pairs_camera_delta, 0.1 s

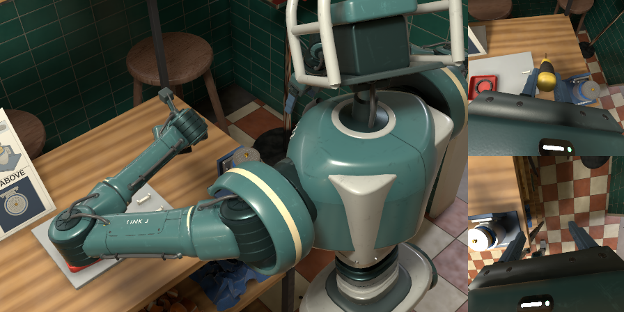R 178 -149 1570, -16 57 81, 70 -51 50, 86. L -140 -41 1364, -24 7 97, 95 -19 25, 29. Base. Camera 1172, -5 -72 -69

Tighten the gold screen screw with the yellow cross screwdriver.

L: position x=+25 y=-24 z=-23 rotation rx=-7.7 ry=+4.2 rz=+0.5 grip=-29 | base forward=+0 left=+0 turn_left=+0.0
